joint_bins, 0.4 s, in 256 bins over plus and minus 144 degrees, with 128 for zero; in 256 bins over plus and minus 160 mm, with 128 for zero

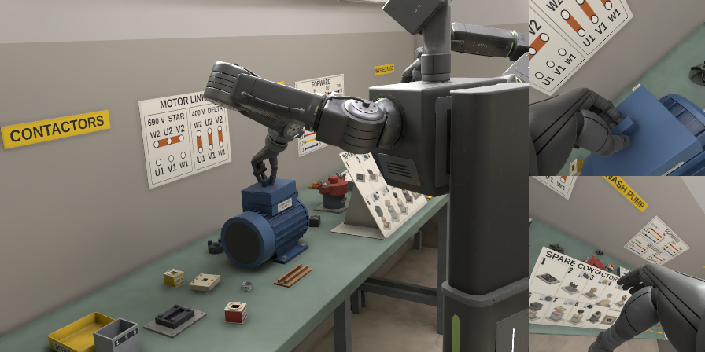R joints 170 73 -134 134 -83 81 -124, 384 -264 432, 0 0 -100, 100 0 0, 81, tips 13 -10 103, 18 89 104, 3 90 105, -11 90 102, -24 88 86. L joints 118 43 -128 119 62 -69 109, 512 189 223, -2 -6 -100, -90 -43 4, 9, tips 12 -28 104, 20 -50 105, 5 -50 105, -8 -36 47, -18 -35 43. Torso joints 768. Base. Camera -792 933 599, 85 -48 -23, -50 -86 -7

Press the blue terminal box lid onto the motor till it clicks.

128 128 128 128 128 128 128 255 128 128 128 128 128 128 128 128 128 128 128 128 128 128 128 128 127 128 128 126 127 129 0 128 128 128 128 128 128 128 128 128 128 128 128 128 128 128 128 128 128 128
